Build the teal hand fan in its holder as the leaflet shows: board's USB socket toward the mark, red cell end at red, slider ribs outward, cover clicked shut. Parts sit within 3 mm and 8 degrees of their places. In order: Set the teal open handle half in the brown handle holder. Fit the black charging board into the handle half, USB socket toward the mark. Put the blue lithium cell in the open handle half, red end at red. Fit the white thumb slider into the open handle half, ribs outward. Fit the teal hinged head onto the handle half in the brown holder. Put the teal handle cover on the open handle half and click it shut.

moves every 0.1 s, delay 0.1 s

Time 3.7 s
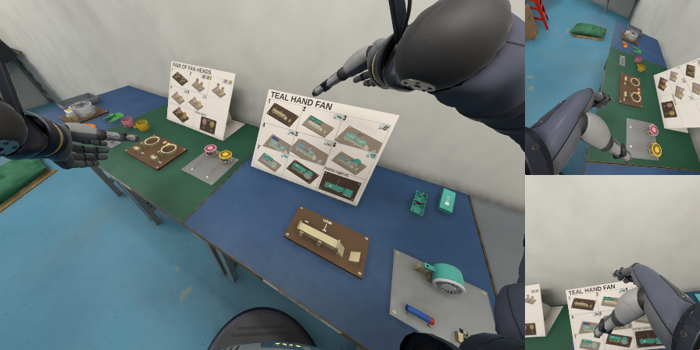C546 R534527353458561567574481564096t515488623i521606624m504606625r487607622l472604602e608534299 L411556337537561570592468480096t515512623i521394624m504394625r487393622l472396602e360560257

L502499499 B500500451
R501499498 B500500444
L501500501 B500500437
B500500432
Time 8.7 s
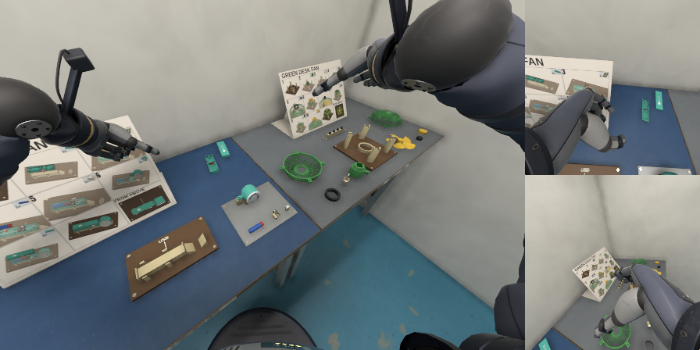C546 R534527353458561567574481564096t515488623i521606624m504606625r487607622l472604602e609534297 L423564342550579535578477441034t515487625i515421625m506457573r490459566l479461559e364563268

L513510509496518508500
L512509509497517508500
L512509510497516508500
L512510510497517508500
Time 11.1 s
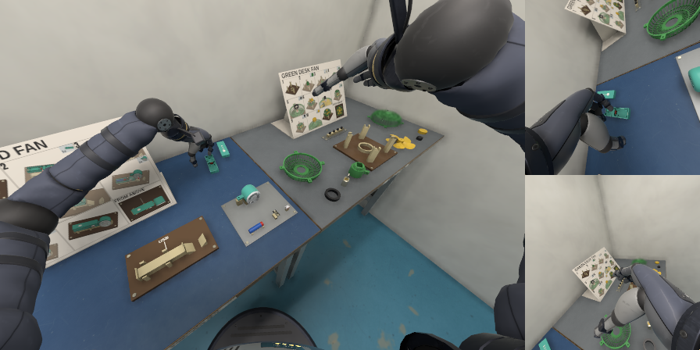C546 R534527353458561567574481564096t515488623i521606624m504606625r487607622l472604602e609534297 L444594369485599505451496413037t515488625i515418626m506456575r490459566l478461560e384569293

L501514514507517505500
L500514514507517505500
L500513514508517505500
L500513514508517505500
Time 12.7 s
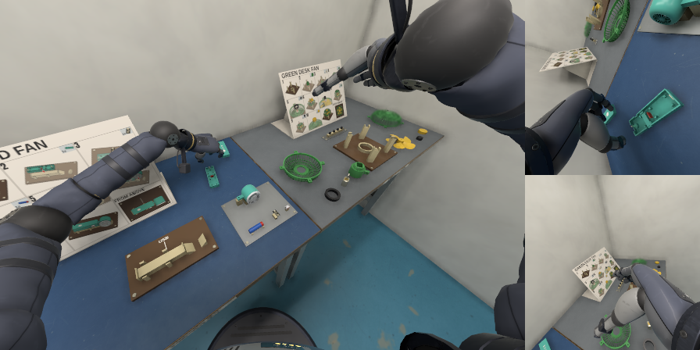C546 R534527353458561567574481564096t515488623i521606624m504606625r487607622l472604602e609534297 L445608384481589541409500458037t515488625i515418626m506456575r490459566l478461560e386575293

L507496462499503500500e482497483
L508499461499503500500e483496483
L506501468499503500500
L505502479
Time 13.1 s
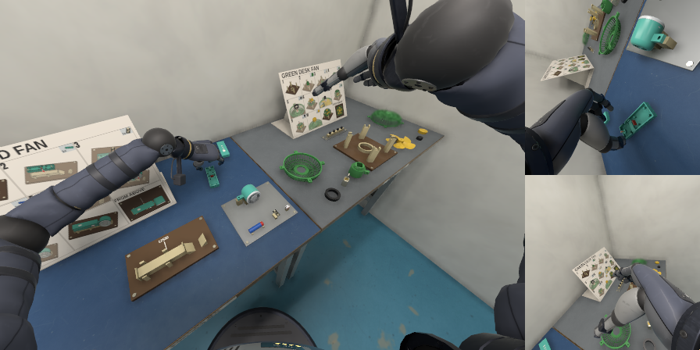C545 R534526353458561567574481564096t515488623i521606624m504606625r487607622l472604602e609534297 L447607370482589542408500461037t515488625i515418626m506456575r490459566l478461560e379574286

L503501491
L501501498
L499500500500500500500
hold
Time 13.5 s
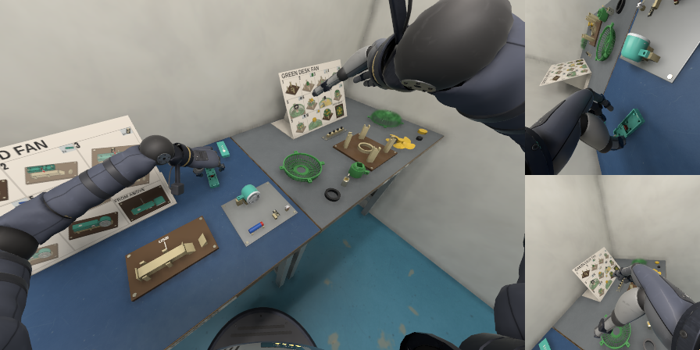C546 R534527353458561567574481564096t515488623i521606624m504606625r487607622l472604602e609534297 L449607365483589542407500463037t515488625i515418626m506456575r490459566l478461560e377575284

L499503501
L498511505
L496517508
L495520509
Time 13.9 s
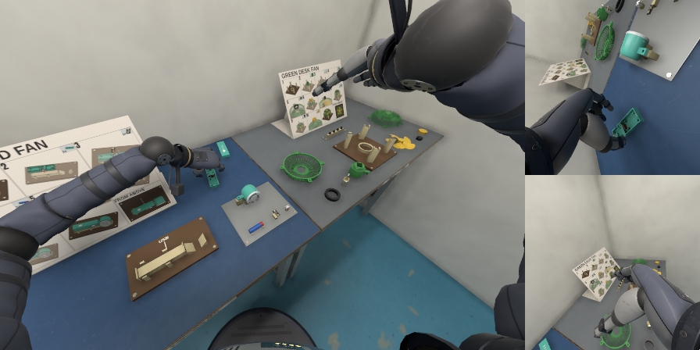C545 R534527353458561567574481564096t515488623i521606624m504606625r487607622l472604602e609534297 L448609366483589542407500463037t515488625i515418626m506456575r490459566l478461560e377575284

L496519508
L497516507
L498511506
hold
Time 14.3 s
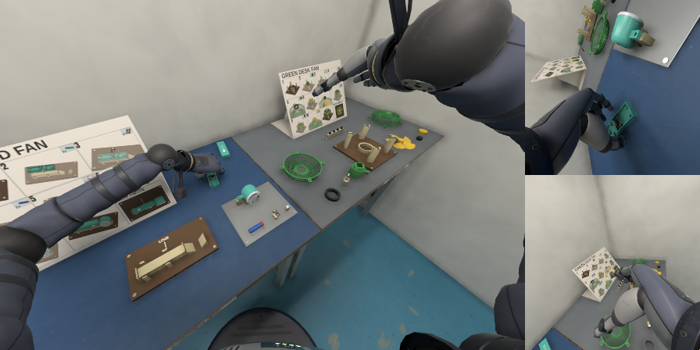C545 R534527353458561567574481564096t515488623i521606624m504606625r487607622l472604602e609534297 L446617369483589542407500463037t515488625i515418626m506456575r490459566l478461560e379578284

hold
Lt500496500i500503500
L500500500t500487500i500512500
hold
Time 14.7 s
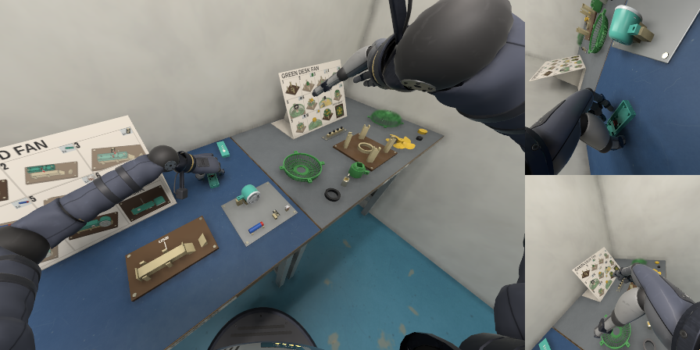C545 R534527353458561567574481564096t515488623i521606624m504606625r487607622l472604602e609534297 L446618370483589542407500463034t515487625i515419626m506456575r490459566l478461560e379579284

Lt500489500i500513500
Lt500499499i500503499
Lt500493498i501509498m500500498r500500499l500500499
Lt501485496i502515496m500500497r500500497l501500497
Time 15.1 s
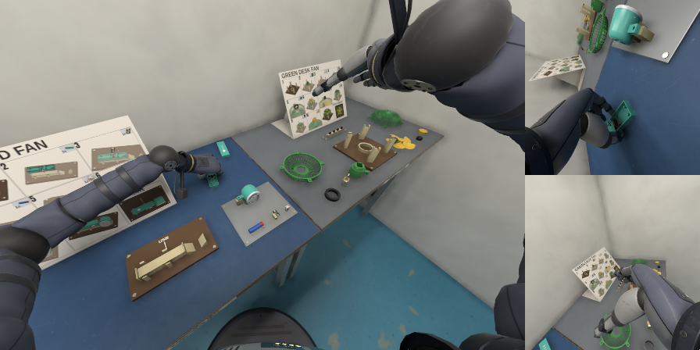C545 R534527353458561567574481564096t515488623i521606624m504606625r487607622l472604602e609534297 L446619370483589542407500463019t515477625i515430625m506456574r490459566l478461560e379579284

Lt502479495i503519495
Lt502480495m500500497r500500497
Lt502480494i503519494m500500497r500500497l501500497
Li502519494m500500497
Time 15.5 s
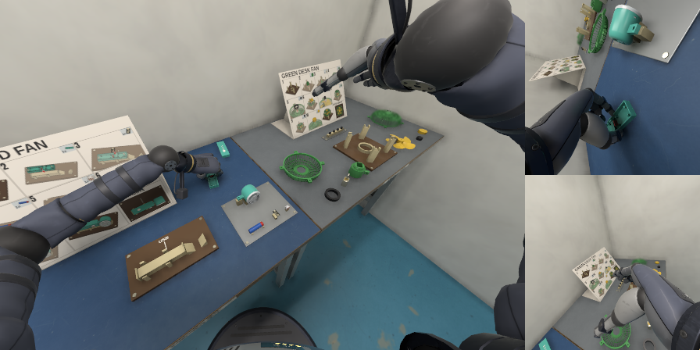C546 R534527353458561567574481564096t515488623i521606624m504606625r487607622l472604602e609534297 L446619370483589542407500463016t515475624i516432625m506456571r490460563l479461557e379579284

Lm500500497r500500497
Lt502481495m500500497r500500497l500500498
L500499499
L500490499m500500497r500499497l500499498
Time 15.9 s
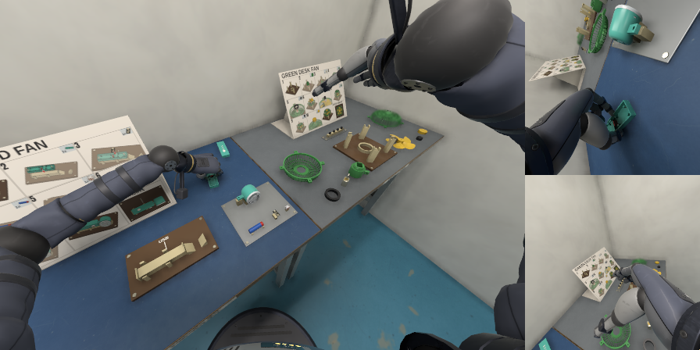C546 R534527353458561567574481564096t515488623i521606624m504606625r487607622l472604602e609534297 L446619370483589542407500463016t515475624i516432625m506456567r490460559l479461554e379579284

L499481498500501500500
L497478490500505500500
L495480479500511500500m500499498r499499499l500499499
L492486469500515500500
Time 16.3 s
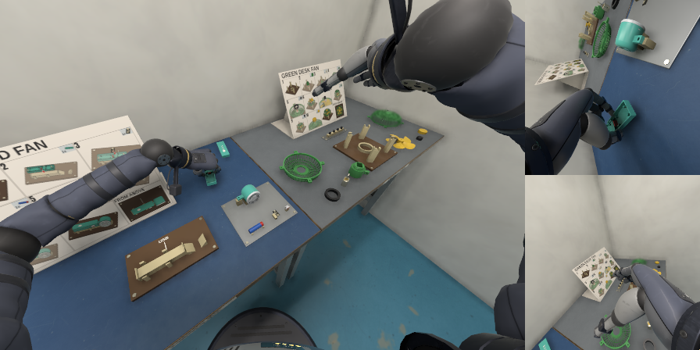C546 R534527353458561567574481564096t515488623i521606624m504606625r487607622l472604602e608534297 L446611367485589543405500467016t515475624i515432625m507456565r491459557l479460552e377576283

L491492465500517500500
L491496463500518500500r500499499l500499499
L492496464500519500500
R501500500 L491497464499519500500
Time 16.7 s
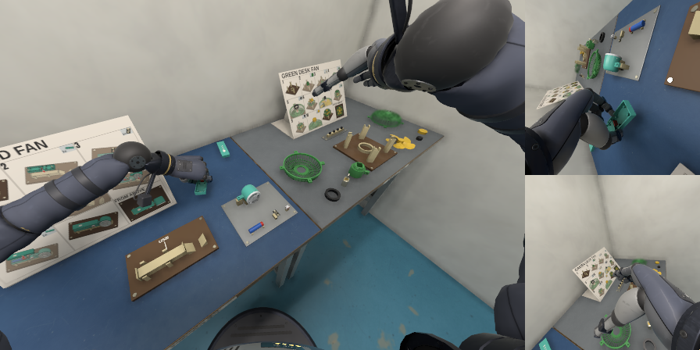C545 R534527353458561567574481564096t515488623i521606624m504606625r487607622l472604602e609534297 L442608353496589546400500492017t515475624i515432625m506455563r490458556l478459551e369572274

L491497463499518500500
L491498463499518500500
L490499463499518500500
R499500500 L490499464499519500500
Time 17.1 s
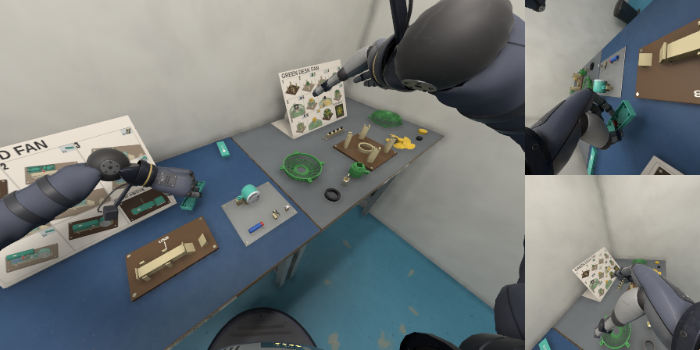C545 R534527353458561567574481564096t515488623i521606624m504606625r487607622l472604602e609534297 L439607337508589545402499518017t515475624i515432625m506455563r490458556l478458551e363568263

L491499464499519500500
R500500500 L491500464499519500500
L491501464499518500500
L491501464500518500500
